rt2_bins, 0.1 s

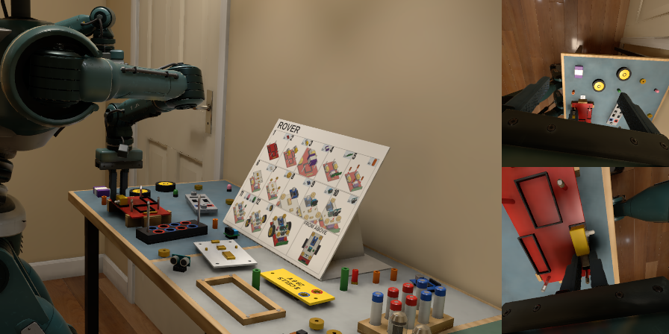R 287 162 49, -2 1 -100, -100 -3 2, 14. L 322 419 290, 1 -1 -100, 99 -16 1, 110. Base. Camera -204 -1395 471, 48 85 -20, 87 -48 5

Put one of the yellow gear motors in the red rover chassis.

0 128 128 128 128 128 128 255 128 128 128 128 128 128 0 128 128 128
